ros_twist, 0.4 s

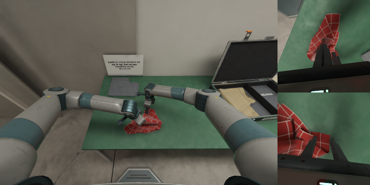R 628 -78 13, -2 1 -100, 95 -31 -2, 50. L 462 -3 126, 19 -19 -96, 71 70 0, 2. Base. Head 0 49. Camera 135 0 808, 66 0 -75, 0 -100 0

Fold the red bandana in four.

right_twist: {linear: {x: -0.011, y: 0.005, z: 0.000}, angular: {x: 0.00, y: 0.03, z: 0.00}}
right_gripper: {position: 0.038}
left_twist: {linear: {x: 0.000, y: 0.000, z: 0.000}, angular: {x: 0.00, y: 0.00, z: 0.00}}
left_gripper: {position: 0.000}
cmd_vel: {linear: {x: 0.000, y: 0.000}, angular: {z: 0.000}}
head: {pan: 0.00, tilt: 0.00}
